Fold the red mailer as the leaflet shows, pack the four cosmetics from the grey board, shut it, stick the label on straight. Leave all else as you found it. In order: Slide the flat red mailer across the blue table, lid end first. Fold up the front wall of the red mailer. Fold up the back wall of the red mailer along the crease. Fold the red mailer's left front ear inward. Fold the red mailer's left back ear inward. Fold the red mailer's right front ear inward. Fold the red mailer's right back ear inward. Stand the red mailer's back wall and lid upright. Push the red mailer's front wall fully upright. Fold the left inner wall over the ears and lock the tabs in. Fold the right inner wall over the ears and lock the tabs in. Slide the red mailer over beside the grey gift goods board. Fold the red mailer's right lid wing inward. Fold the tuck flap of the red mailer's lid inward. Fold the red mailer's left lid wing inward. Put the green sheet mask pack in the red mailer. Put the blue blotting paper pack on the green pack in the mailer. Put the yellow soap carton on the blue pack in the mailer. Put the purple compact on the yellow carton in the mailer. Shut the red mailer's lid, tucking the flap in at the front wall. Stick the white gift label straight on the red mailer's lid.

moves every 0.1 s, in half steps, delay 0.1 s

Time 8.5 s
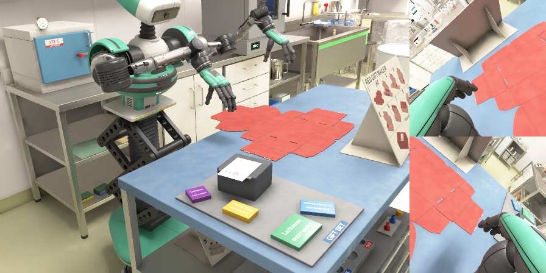C523 R511607577500600500579500439096t515488623i521606624m504606625r487607622l472604602e429565534 L577586660500600500421500562096t515512623i521394624m504394625r487393622l472396602e526581741

hold
B501504499
B503513497
B506525495
B509537492
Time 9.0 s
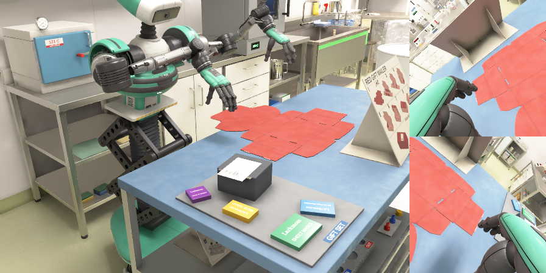C523 R512607578500600500579500438096t515488623i521606624m504606625r487607622l472604602e431565535 L578585661500600501422500562096t515512623i521394624m504394625r487393622l472396602e528581742

B511547490
R506500505 L506504505 B513555489
B515560488
B515562487
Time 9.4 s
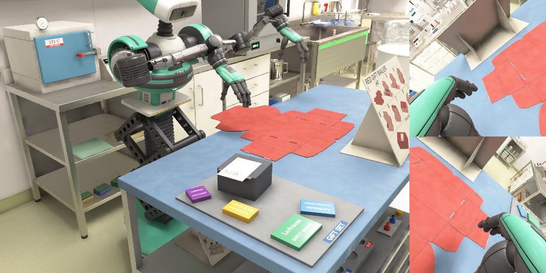C523 R528607590500600500577500436096t515488623i521606624m504606625r487607622l472604602e443565548 L597586671500600500424500565096t515512623i521394624m504394625r487393622l472396602e546581752

B515560486
B514557487
B513551489
B510543491
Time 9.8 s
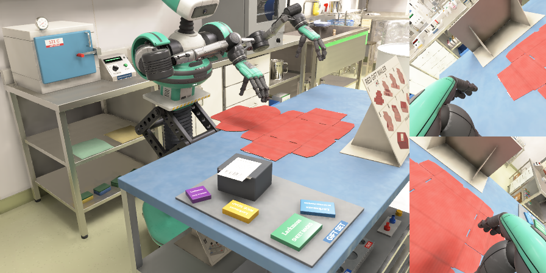C523 R545607601499600499574500433096t515488623i521606624m504606625r487607622l472604602e459565564 L616586680500600500426500567096t515512623i521394624m504394625r487393622l472396602e571581764

B508533493
B505521496
B502509498
hold
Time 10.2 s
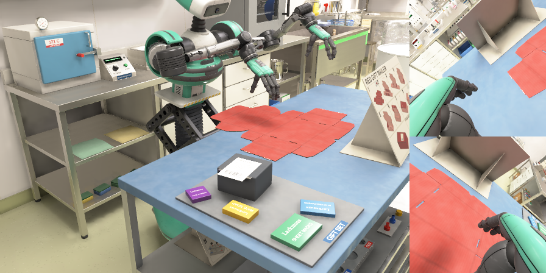C523 R556607609499600499573500432096t515488623i521606624m504606625r487607622l472604602e470565573 L629587686499600500427500569096t515512623i521394624m504394625r487393622l472396602e585581770

hold
hold
hold
hold
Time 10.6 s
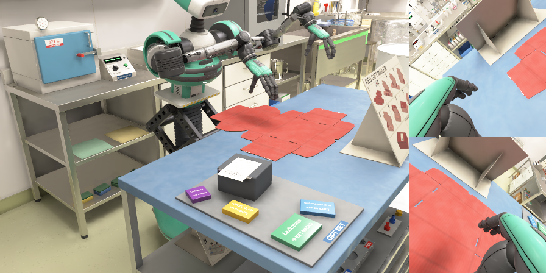C523 R555607608500600500573500432096t515488623i521606624m504606625r487607622l472604602e469565573 L628586685500600500428500569096t515512623i521394624m504394625r487393622l472396602e586581770

hold
hold
hold
Rm500499500
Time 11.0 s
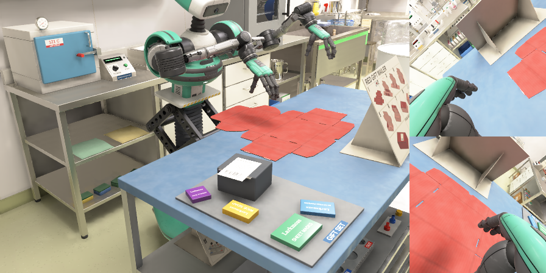C523 R555607608499600500573500432096t515488623i521606624m504606625r487607622l472604602e470565573 L628586685500600500428500569096t515512623i521394624m504394625r487393622l472396602e586581770

Ri498500500m500485500r500492501l500499501
Ri496500500m500453485r500462496l502480507
Ri495500500m501444465r502437471l505448499
Ri496500500m502456453r502445450l507437472
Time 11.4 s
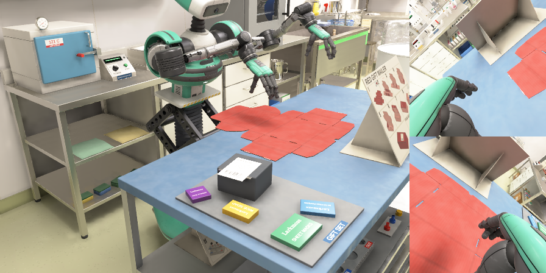C523 R555607608499600500573500432087t515488623i518605624m504575620r487583622l473594607e470565573 L628586685500600500428500569096t515512623i521394624m504394625r487393622l472396602e586581770

Rm502481463r502471450l505456452
Rr501494474
Rm501499493l500500480
Rm500499498r501500498
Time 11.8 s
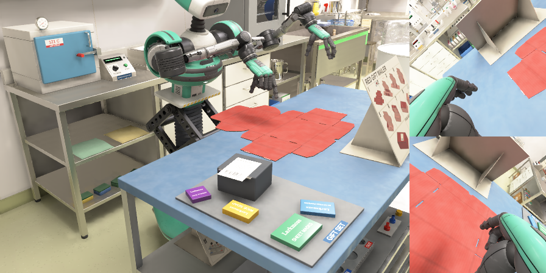C523 R555607608499600500573500432072t515488623i515605624m506544576r489540570l478538566e470565573 L628586685500600500428500569096t515512623i521394624m504394625r487393622l472396602e586581770

Rl501500498
R500502504504500500500
R499506511511502501500r500500498
R501512518517504501500
R501514527523504502500e502502501
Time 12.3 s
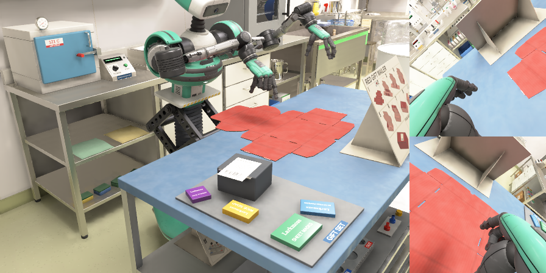C523 R555607609499600503573503431071t515488623i515605624m506543574r490540568l479539560e470566573 L628586685500600500428500569096t515512623i521394624m504394625r487393622l472396602e586581770

R501516536532506502500r500500499e496504498
R500516542539510502500e496508498
R501518551547514504500e500510500
R502512558553516505500e498512499
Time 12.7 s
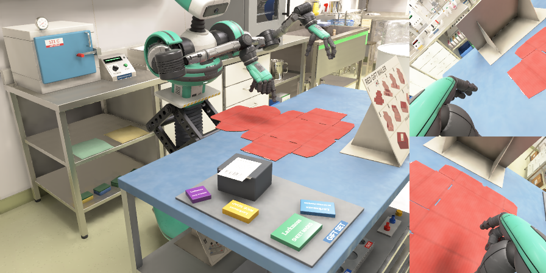C523 R555611618498597526569520430071t515488623i515605624m506543574r490540567l479539560e470567573 L628586685500600500428500569096t515512623i521394624m504394625r487393622l472396602e586581770

R504506563561520506500e496518498
R505496566566526509500e496518498
R508484568572530511500e495518497
R514474566579536515500e494522499
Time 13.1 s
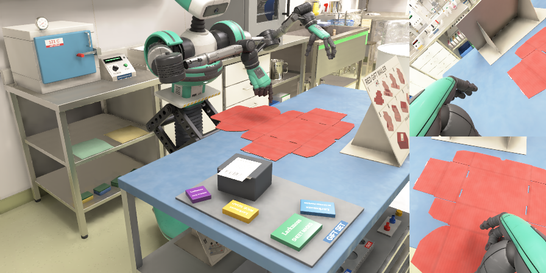C523 R556612633501577564556553436071t515488623i515605624m506543574r490540566l479539560e469570572 L628586685500600500428500569096t515512623i521394624m504394625r487393622l472396602e586581770

R521460560586540520500e494522499
R527446550590544524500e494522499
R537438535592550529500e494526499
R546428515597554534500e491526500
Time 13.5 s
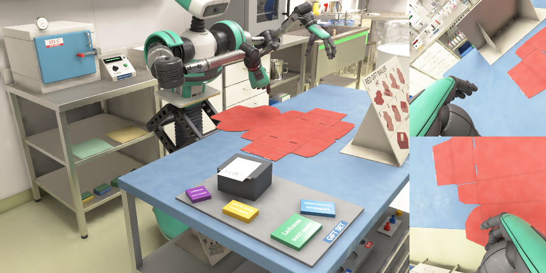C523 R560604646514535593534586462071t515488623i515605624m506543574r490540566l479539560e468575572 L628586685500600500428500569096t515512623i521394624m504394625r487393622l472396602e586581770

R554426492601556540500e491528500
R562430467604556546500e491528500
R569438442609558550500e491528500
R572452416610558553500e488528501
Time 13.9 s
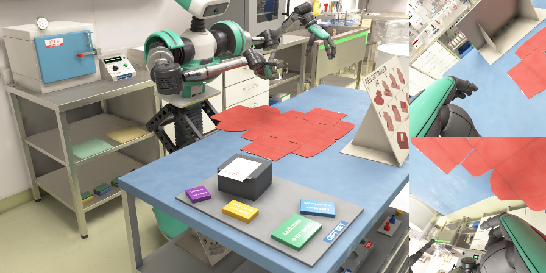C523 R574585646557473578501594533071t515488623i515605624m506543574r490540566l479539560e467580572 L628586685500600500428500569096t515512623i521394624m504394625r487393622l472396602e586581770

R571474394613558557500e488530503
R566500376615556560500e488530503
R556528365617554561500e488532503
R547548356618556559500e485530504
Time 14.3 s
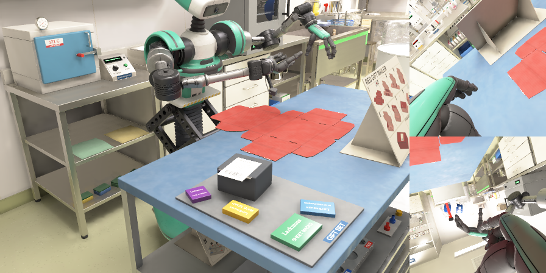C523 R591578623593467515499538593071t515488623i515605624m506543574r490540566l479539560e465585573 L628586685500600500428500569096t515512623i521394624m504394625r487393622l472396602e586581770

R534548341612564554500
R515532335594570544500
R492518342579570534500
R473514353570568530500
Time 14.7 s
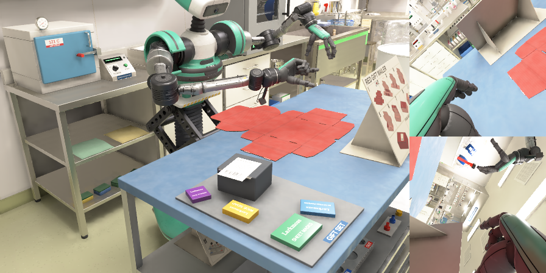C523 R599589588591516461542468585071t515488623i515605624m506543574r490540566l479539560e462589573 L628586685500600500428500569096t515512623i521394624m504394625r487393622l472396602e586581770

R458518368567564527500
R446524387563562525500
R436530404562560524500
R431532424561556521500
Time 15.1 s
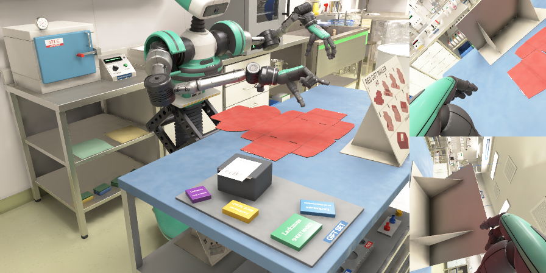C523 R590595559559558444580450533071t515488623i515605624m506543574r490540566l479539560e459590573 L628586685500600500428500569096t515512623i521394624m504394625r487393622l472396602e586581770

R428532440557550520500e487502499
R426530455553546520500e489502499
R428526469550542521500e491500500
R431520482544540518500e494498499
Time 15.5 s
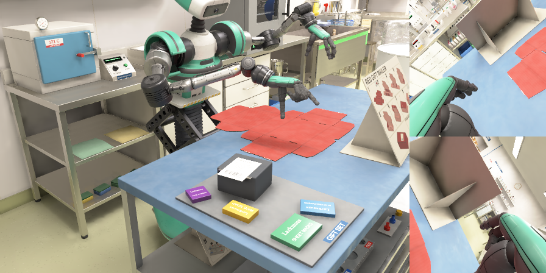C523 R574603546529587459590461480071t515488623i515605624m506543574r490540566l479539560e456590573 L628586685500600500428500569096t515512623i521394624m504394625r487393622l472396602e586581770

R436520490540536518500e494498499
R441516495535530519500e494498499
R445510499530526516500e494496499
R453508502526522514500e494498499
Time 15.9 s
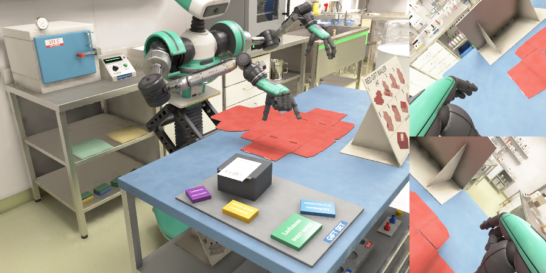C523 R559608544508598483584484448071t515488623i515605624m506543574r490540566l479539560e454589573 L628586685500600500428500569096t515512623i521394624m504394625r487393622l472396602e586581770

R462504507522518510500e496500500
R469502505518514508500
R476502504514512509500
R484500501508508506500
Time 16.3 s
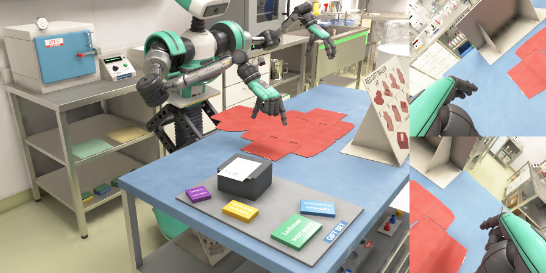C523 R550610545499600500576500435071t515488623i515605624m506543574r490540566l479539560e452589573 L628586685500600500428500569096t515512623i521394624m504394625r487393622l472396602e586581770

R492500503
hold
hold
R501514498 L501518474e511504485
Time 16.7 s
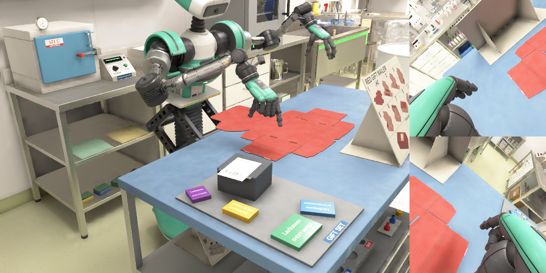C523 R548610546496600503574505433071t515488623i515605624m506543574r490540566l479539560e452589572 L628586685500600500428500569096t515512623i521394624m504394625r487393622l472396602e586581770

R501528498 L501536445502498501500e527530455
R502538496501500503500 L501542430501498503500e534552432
R508538493 L502548415501500503500e532554420
R511544490 L501564403
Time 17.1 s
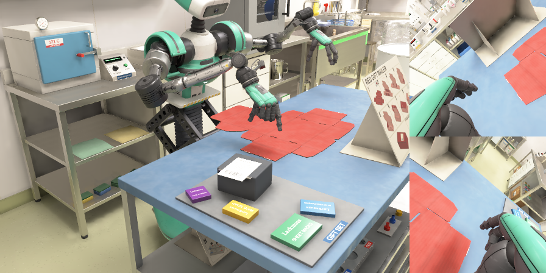C523 R548615545496600503574505433071t515488623i515605624m506543574r490540566l479539560e451590573 L629592676499600501427499568096t515512623i521394624m504394625r487393622l472396602e590587762

R516542485 L500568394502500501500
R519538482 L500568390502498501500
R516534483 L501568393502498501500
R512532488 L504570396502498501500
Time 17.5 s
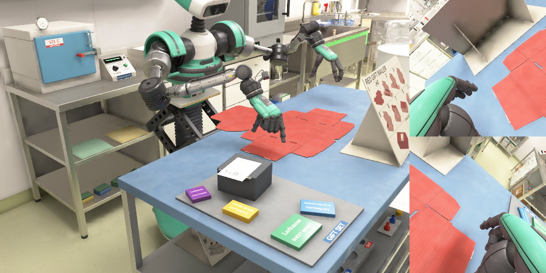C523 R551624543495600504574506433071t515488623i515605624m506543574r490540566l479539560e454593574 L629606654497600503427496568096t515512623i521394624m504394625r487393622l472396602e596597742

R508530493 L513574411e492536421
R503528497 L522578429
R503526499 L526576453
R502524501 L525572474
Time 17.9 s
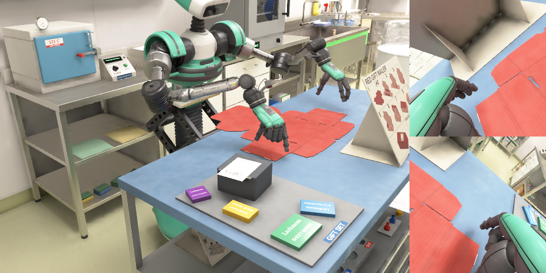C523 R553630540495600504574506433071t515488623i515605624m506543574r490540566l479539560e456596574 L631619635496600504427495568096t515512623i521394624m504394625r487393622l472396602e595604725

R500524500 L515566491
R500524500 L507558499
R500514500 L504536502500500500500
R500504500 L501516503
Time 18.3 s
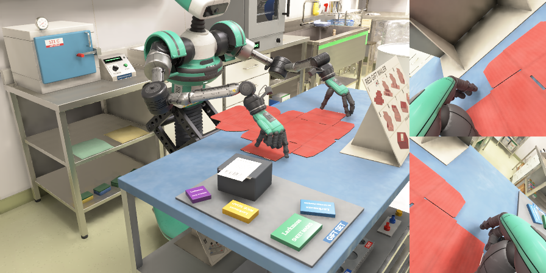C523 R553636540495600504574506433071t515488623i515605624m506543574r490540566l479539560e455598575 L635635630497600504426495568096t515512623i521394624m504394625r487393622l472396602e593609723

hold
hold
R500500500
R500504500 L500504500
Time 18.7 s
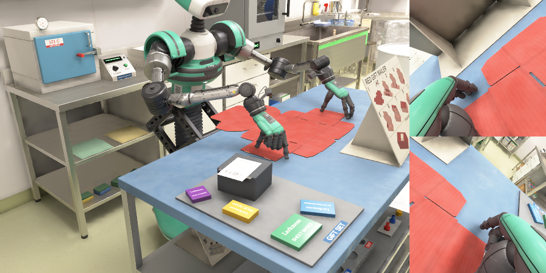C523 R553637540495600504574506433071t515488623i515605624m506543574r490540566l479539560e455598575 L635636630497600503426495568096t515512623i521394624m504393625r487393622l472396602e592609723

R500506500 L500506500
R500508500 L499508502
R500510500 L499510502
R500510500
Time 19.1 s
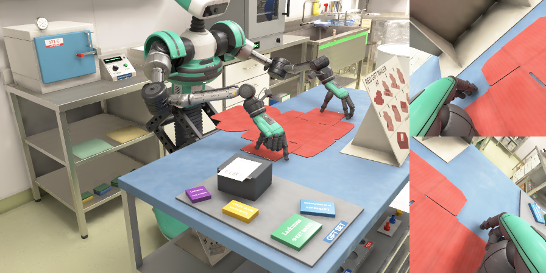C523 R553638540495600504574506433071t515488623i515605624m506543574r490540566l479539560e455598575 L635637630497600503426496568096t515512623i521394624m504393625r487393622l472396602e592609723

R500510500
L502510501
R500508500
Lm499501501
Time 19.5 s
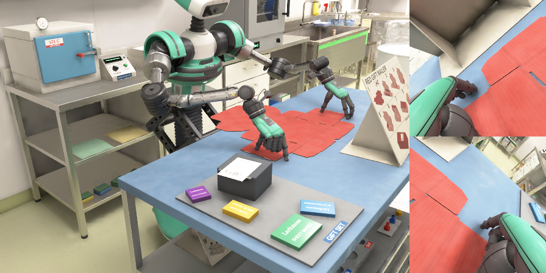C523 R553639541496600503574505433072t515488623i515606623m506543574r490540566l479539560e455599576 L635637630498600503426497568096t515512623i521394624m504393625r487393622l472396602e592610724

hold
L499510502
R489506510 L489508510
R476506524504502502500 L477506522m500501502
R465502532i500497501 L468504531504500506500
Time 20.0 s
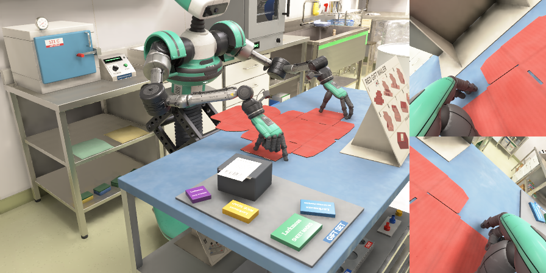C523 R552639542497600503574504433073t515488623i515609622m506543574r490540566l479539560e454599576 L634637631498600502426497568096t515512623i521394624m504389624r487393622l472396602e592610725

R462502535i500495502 L464502534m500507502
R462502535i500494502 L463502533504500506500m500509502
R464502534501502503500 L465502532m500509502
R476502524i501494502 L477502522
